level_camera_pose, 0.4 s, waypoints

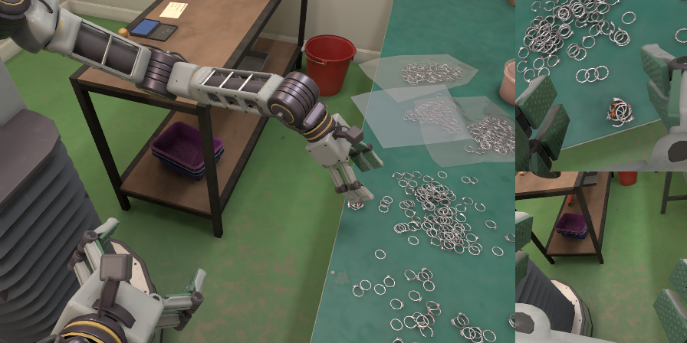R -134 452 264, 10 47 88, 85 42 -32, 112. L 219 616 543, 66 72 -21, -38 8 -92, 76. Camera 700, 0 74 68, 100 0 0
R466613316510547588585542468112 L555654386566572479462508408076

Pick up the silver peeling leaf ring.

L555660385566572478461508408034
